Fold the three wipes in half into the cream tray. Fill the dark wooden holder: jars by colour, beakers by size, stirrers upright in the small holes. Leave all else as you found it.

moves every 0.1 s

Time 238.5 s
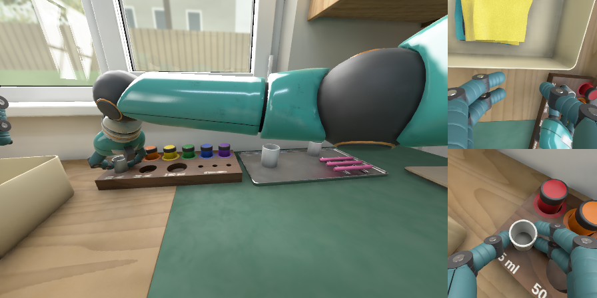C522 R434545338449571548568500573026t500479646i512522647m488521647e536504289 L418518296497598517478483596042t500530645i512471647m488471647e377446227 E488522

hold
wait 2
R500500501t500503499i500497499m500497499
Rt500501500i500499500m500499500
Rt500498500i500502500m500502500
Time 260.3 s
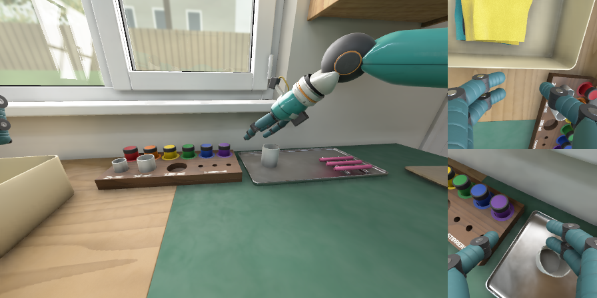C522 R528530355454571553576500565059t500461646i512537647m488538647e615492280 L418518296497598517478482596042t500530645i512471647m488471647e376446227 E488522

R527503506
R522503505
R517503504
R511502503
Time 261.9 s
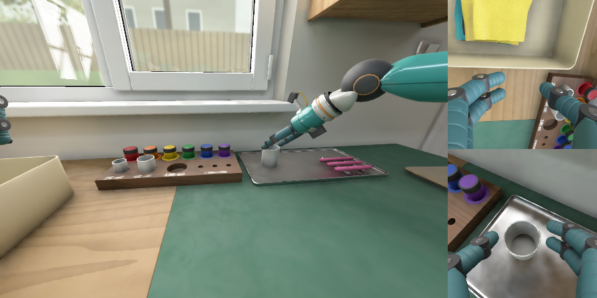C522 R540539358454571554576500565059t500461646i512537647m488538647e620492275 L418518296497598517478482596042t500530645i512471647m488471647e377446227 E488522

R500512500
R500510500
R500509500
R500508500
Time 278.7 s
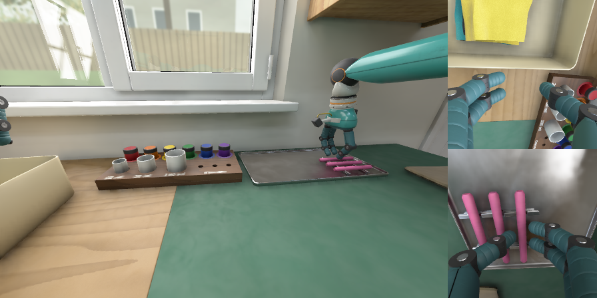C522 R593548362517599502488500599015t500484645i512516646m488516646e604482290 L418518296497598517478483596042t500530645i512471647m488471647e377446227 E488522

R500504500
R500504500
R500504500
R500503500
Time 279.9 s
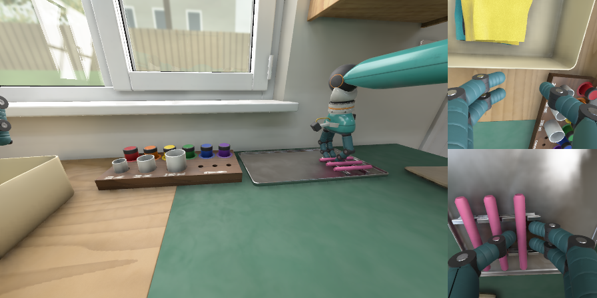C522 R592551362517599502488500599015t500483645i512516646m488516646e603484290 L418518296497598517478483596042t500530645i512471647m488471647e377446227 E488522

Rt500504500i500496500m500496500
hold
Ri500496500m500496500
Rt500504500i500495500m500495500
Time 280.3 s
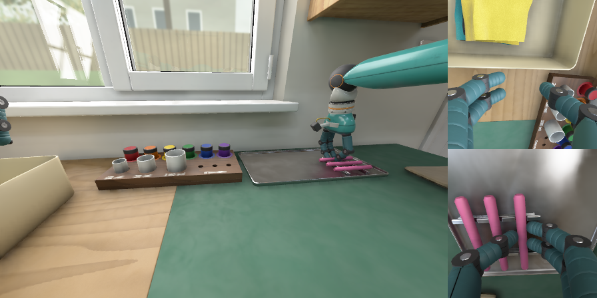C522 R592551362517599502488500599009t500486645i512513647m488512647e603484290 L418518296497598517478483596042t500530645i512471647m488471647e377446227 E488522

Rt500499500i500500501m500495500
Rt500501500i500499500m500499500
Rt500504498i500497498m500498498
Rt500508497i500495498m500497498
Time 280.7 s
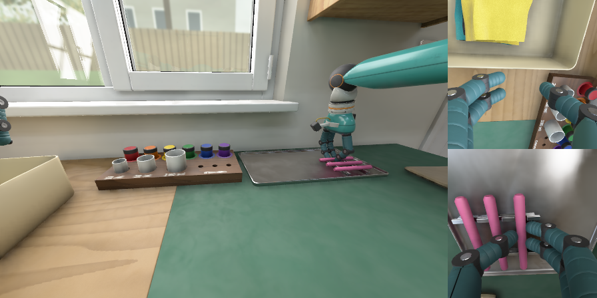C522 R592551362517599502488500599008t500486645i512512647m488511646e603484290 L418518296497598517478483596042t500530645i512471647m488471647e377446227 E488522

hold
Rm500496499
Ri500495498
hold
hold
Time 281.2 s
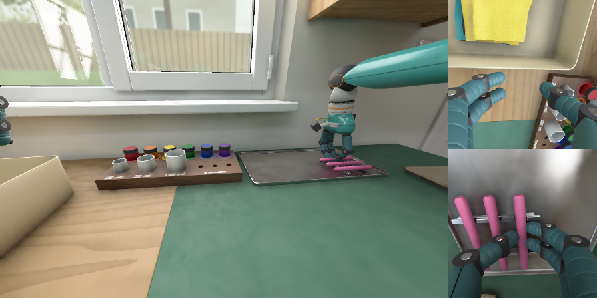C522 R592551362517599502488500599007t500487645i512512647m488511646e603484290 L418518296497598517478483596042t500530645i512471647m488471647e377446227 E488522

hold
R500499500
R500498500
R500495500
R500492500
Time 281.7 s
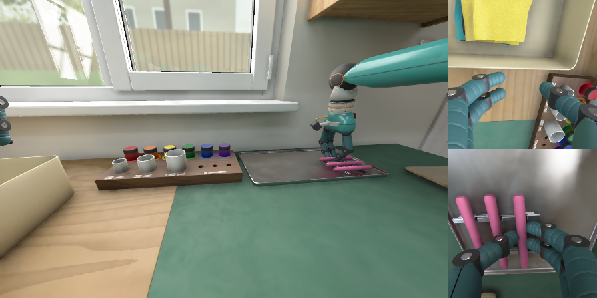C522 R592550362517599502488500599007t500487645i512512646m488511647e604484290 L418518296497598517478483596042t500530645i512471647m488471647e377446227 E488522

R500490500
R500488500
R500487500
R498487500
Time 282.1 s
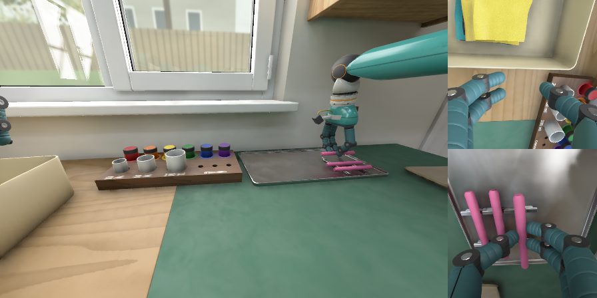C522 R592545362517599502488500599007t500487645i512512646m488511647e604481290 L418518296497598517478483596042t500530645i512471647m488471647e377446227 E488522

R495488499500501502500e503491500
R492489498500502505500
R488490497500503507500
R483490497501504509500
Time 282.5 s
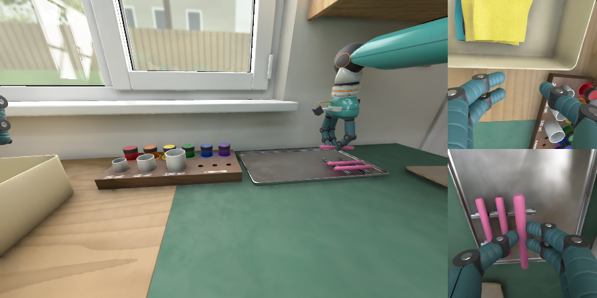C522 R589540361511599502491499600007t500487645i512512646m488511647e606478289 L418518296497598517478483596042t500530645i512471647m488471647e376446227 E488522

R479491496501505511500
R477492495500506512500
R476493494500506512500
R476493495501506513500
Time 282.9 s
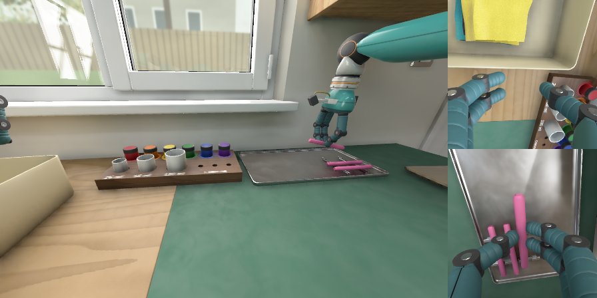C522 R579536359494600503499497600007t500487645i512512646m488511647e608478288 L418518296497598517478483596042t500530645i512471647m488471647e376446227 E488522

R477492495501505513500
R477493494500505512500
R476493494500506512500
R476493495501506513500
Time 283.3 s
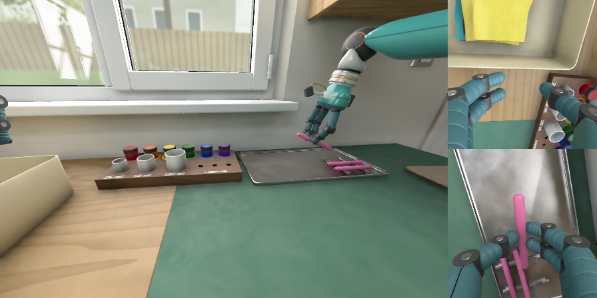C522 R568533357476597505509497600007t500487645i512512646m488511647e611480286 L418518296497598517478483596042t500530645i512471647m488471647e376446227 E488522

R477492495501506513500
R477493495500506513500
R476493495501505513500
R476494495501505513500e507503493
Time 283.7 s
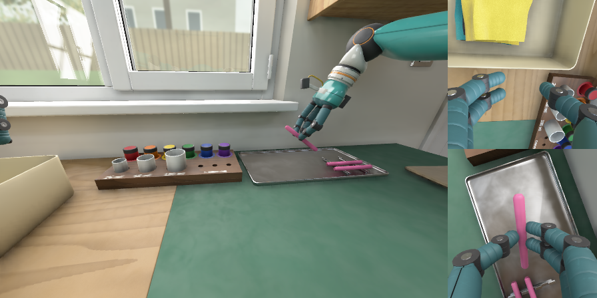C522 R557529355458590509517498598007t500487645i512512646m488511647e614483283 L418518296497598517478483596042t500530645i512471647m488471647e376446227 E488522

R476495494501506512500
R476495494502506512500
R475498494503505512500
R475498495504505512500
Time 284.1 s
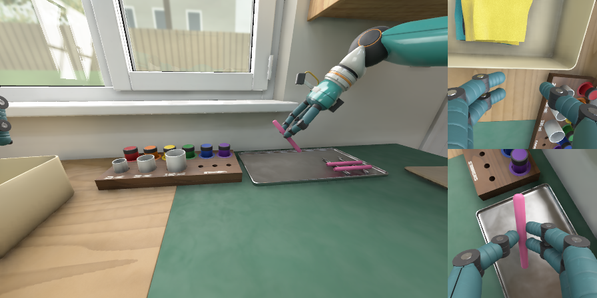C522 R546528352444581516526499597007t500487645i512512646m488511647e617485280 L418518296497598517478483596042t500530645i512471647m488471647e377446227 E488522

R474500494505505512500
R473500494505505512500
R473500494505506512500
R474500494505506512500
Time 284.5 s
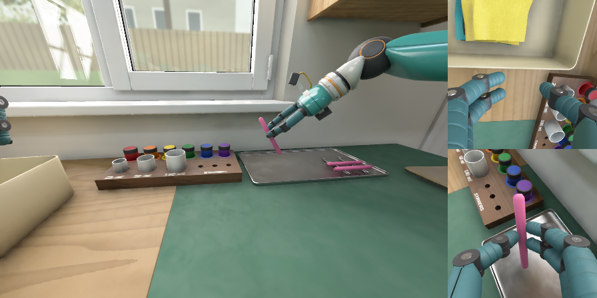C522 R534527350432569527534497594007t500487645i512512646m488511647e619491276 L418518296497598517478483596042t500530645i512471647m488471647e377446227 E488522

R474501494505505512500
R474500494505505512500
R474500494505505511500
R474501494505505511500
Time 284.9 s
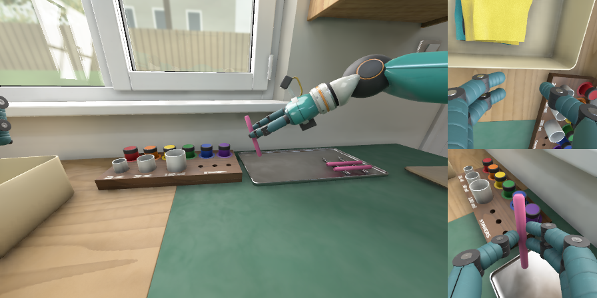C522 R522527348424554537542497591007t500487645i512512646m488511647e619498274 L418518296497598517478483596042t500530645i512471647m488471647e377446227 E488522

R473501494505505512500e495516497
R473501494505505512500
R473500494505505512500
R473501494505505511500
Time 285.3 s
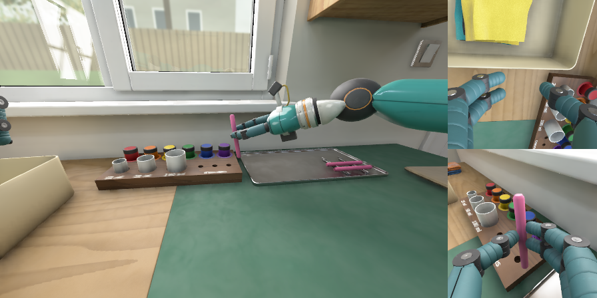C522 R510527346420537547550498587007t500487645i512512646m488511647e615507272 L418518296497598517478483596042t500530645i512471647m488471647e377446227 E488522

R475501494505505510500m500495498
R477501495504504508500
R480502497503504506500
R482503498503503505500
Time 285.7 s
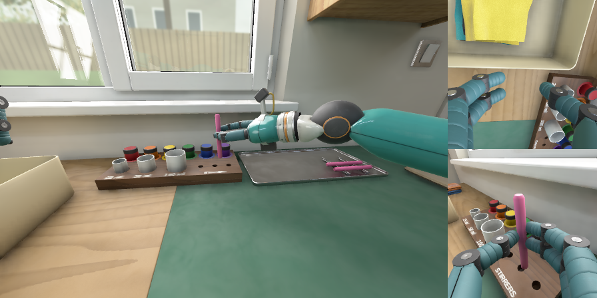C522 R501527344419525553555500584007t500487645i512512646m488511646e606523268 L418518296497598517478483596042t500530645i512471647m488471647e377446227 E488522

R483505499502502503500
R484504499501502502500
R485504499501501501500
R486504499501501501500
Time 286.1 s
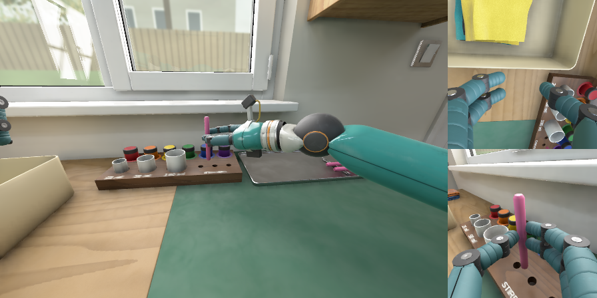C522 R493529343420519556557500582007t500487645i512512646m488511646e598531266 L418518296497598517478483596042t500530645i512471647m488471647e377446227 E488522

R488503499501501501500
R490503499501501501500
R493502500
R496501500e498500501
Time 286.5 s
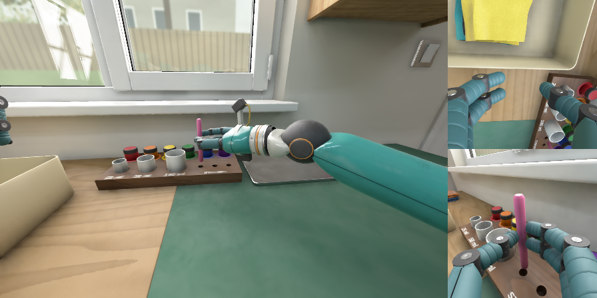C522 R488531343420517558558500581007t500487645i512512646m488511646e592535264 L418518296497598517478483596042t500530645i512471647m488471647e377446227 E488522

hold
hold
hold
Re504496503
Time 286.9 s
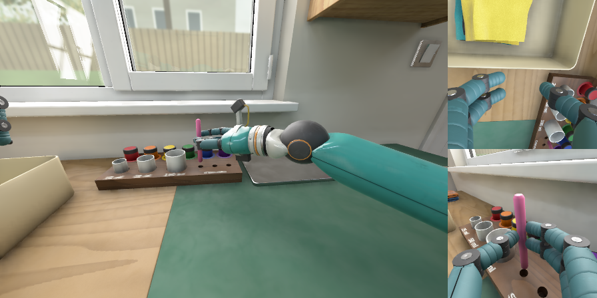C522 R488531343420517558558500581007t500487645i512512646m488511646e592534265 L418518296497598517478483596042t500530645i512471647m488471647e377446227 E488522

Re509489509
R500500499e511484512
R500501499e511483513
Re510483512
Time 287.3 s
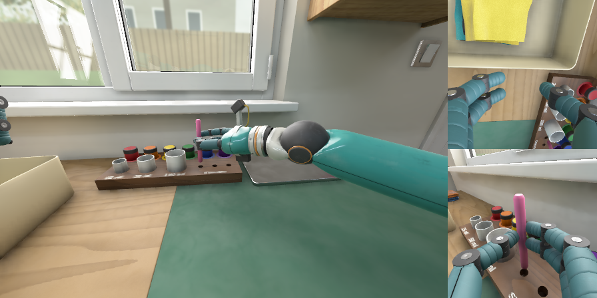C522 R488531343420517558559500581007t500487645i512512646m488511646e597528269 L418518296497598517478482596042t500530645i512471647m488471647e377446227 E488522

Re508484511
R500499500500499500500e507484511
Re506485510
R500501500
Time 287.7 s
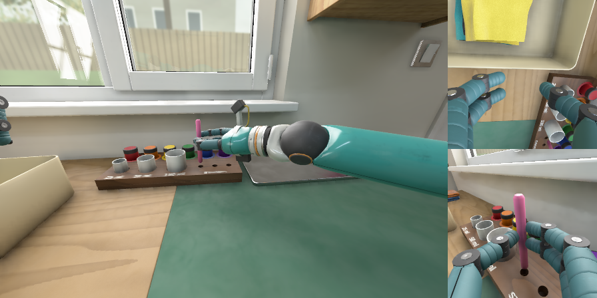C522 R488531343420517558558500581007t500487645i512512646m488511646e600522274 L418518296497598517478483596042t500530645i512471647m488471647e377446227 E488522

hold
hold
hold
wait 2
R500501500499500500500
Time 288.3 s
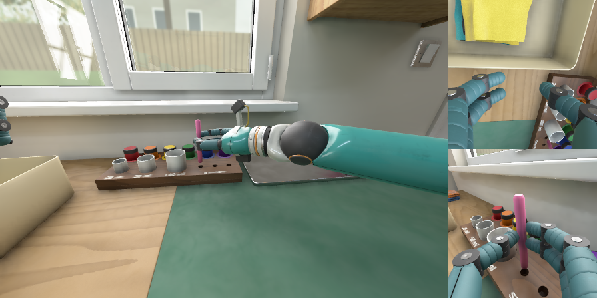C522 R488531343420517557558500581007t500487645i512512646m488511646e600521274 L418518296497598517478483596042t500530645i512471647m488471647e377446227 E488522

R500502500
R500502500
R500503500499500499500
R500503500e501496503
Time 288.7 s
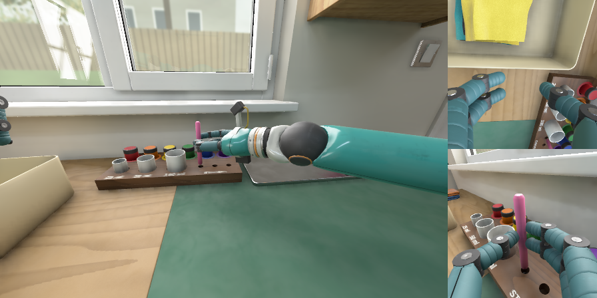C522 R488532343420519557558501581007t500487645i512512646m488511646e600521274 L418518296497598517478483596042t500530645i512471647m488471647e377446227 E488522

R500503501499500500500e501497502
R500504500
R500504500
R500504500
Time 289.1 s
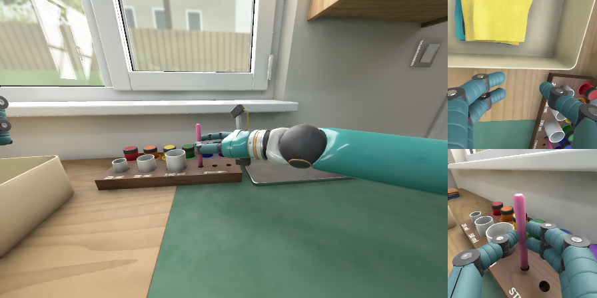C522 R488534343420519557558502581007t500487645i512512646m488511646e600521274 L418518296497598517478483596042t500530645i512471647m488471647e377446227 E488522

R500504500
R500504500
R500504500
R500504500
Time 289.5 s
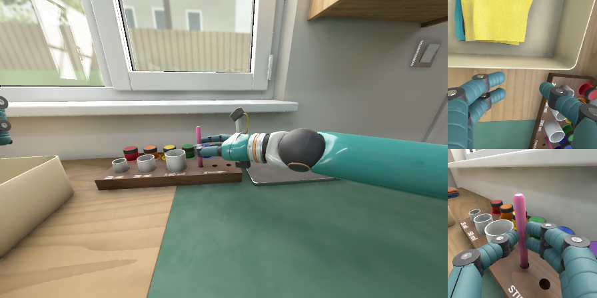C522 R488535343420519557558502581007t500487645i512512646m488511646e600522274 L418518296497598517478483596042t500530645i512471647m488471647e377446227 E488522

R500504500
R500504500
R500504500
R500503500
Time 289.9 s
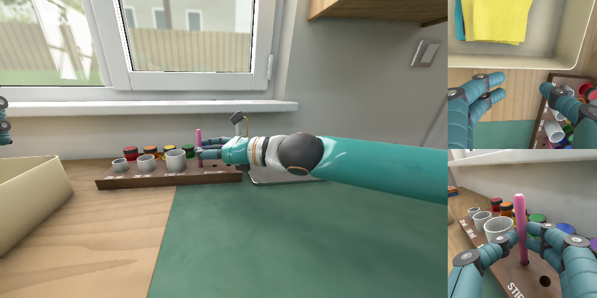C522 R488537343420519557558501581007t500487645i512512646m488511646e599523273 L418518296497598517478483596042t500530645i512471647m488471647e377446227 E488522

R500502500
hold
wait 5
R500501500
hold
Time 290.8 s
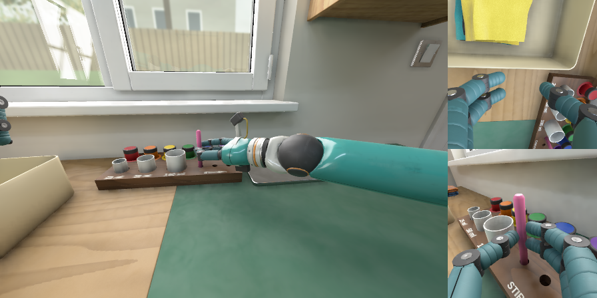C522 R488538343420519557558501581007t500487645i512512646m488511646e599523273 L418518296497598517478483596042t500530645i512471647m488471647e377446227 E488522

R500501500
hold
hold
Rt500503499i500497499m500497499
Rt500499500i500499500m500499500
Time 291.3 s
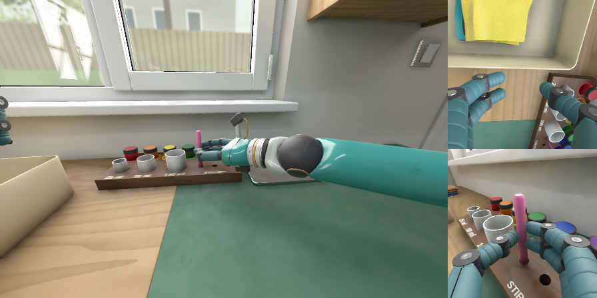C522 R488538343420519557558501581007t500487645i512512646m488511646e599523273 L418518296497598517478483596042t500530645i512471647m488471647e377446227 E488522

Rt500498500i500502500m500502500
Rt500497500i500503500m500503500
Rt500497500i500505500m500505500
Rt500493500i500508500m500508500
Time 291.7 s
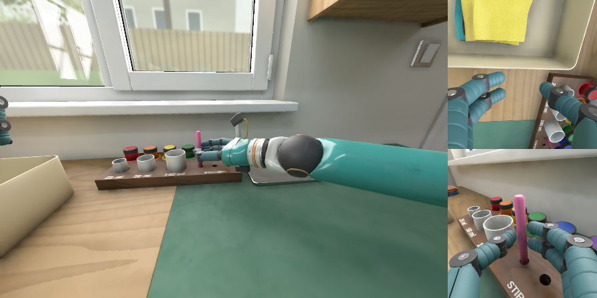C522 R488538343420519557558501581014t500484645i512515647m488514647e599523273 L418518296497598517478483596042t500530645i512471647m488471647e377446227 E488522

Rm500507500
hold
hold
hold
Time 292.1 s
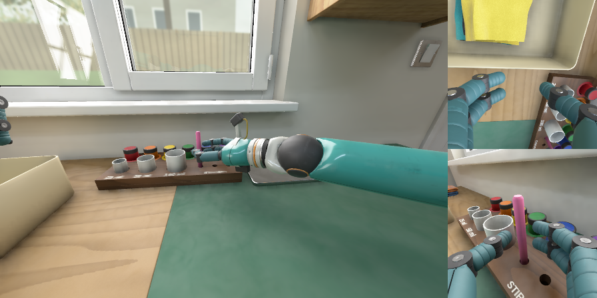C522 R488538343420519557558501581025t500478645i512521647m488520647e599523273 L418518296497598517478483596042t500530645i512471647m488471647e377446227 E488522

Rm500501500
hold
hold
hold
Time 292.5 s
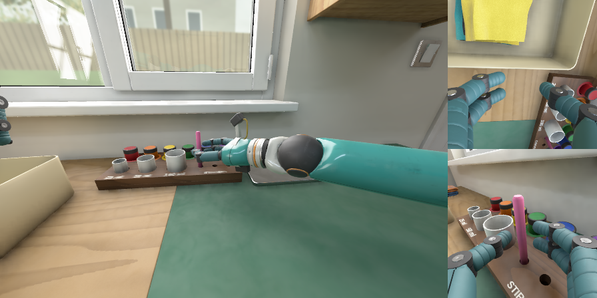C522 R488538343420519557558501581026t500478645i512521647m488521647e599523273 L418518296497598517478483596042t500530645i512471647m488471647e377446227 E488522

hold
hold
Re497508494
Re494514490
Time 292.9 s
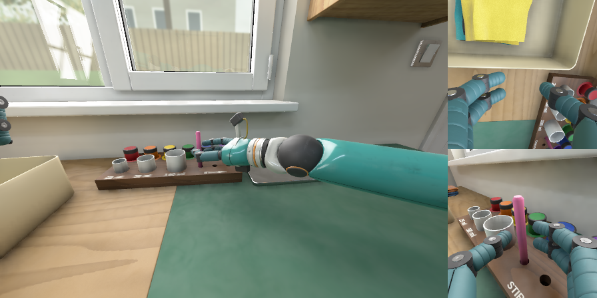C522 R488538343420519557558502581026t500478645i512521647m488521647e598524272 L418518296497598517478483596042t500530645i512471647m488471647e377446227 E488522

Re493516489
R500500500500501500500e493515489
Re491516488
R500499501e489516487
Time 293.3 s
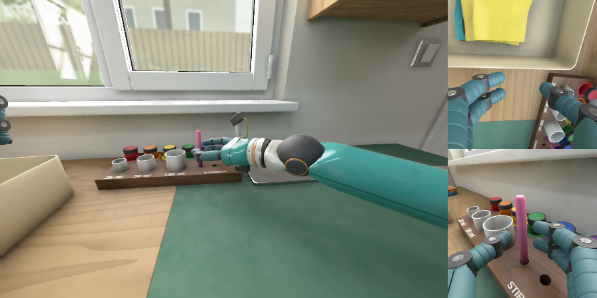C522 R488538343420519557558502581026t500478645i512521647m488521647e595531267 L418518296497598517478483596042t500530645i512471647m488471647e377446227 E488522

Re487517486
R501500501e486517485
R502500500e491512489
R502499498e498505495
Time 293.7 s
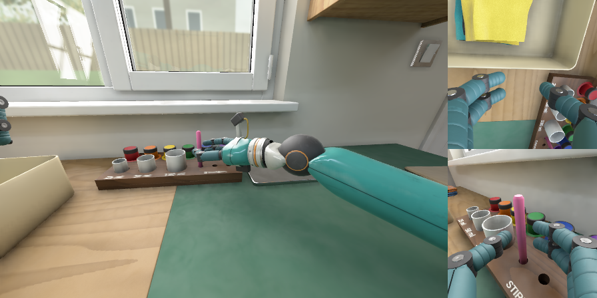C522 R488538343420520557558502581026t500478645i512521647m488521647e590537262 L418518296497598517478483596042t500530645i512471647m488471647e377446227 E488522

R503499497
R506499496
R508498495
R509497494
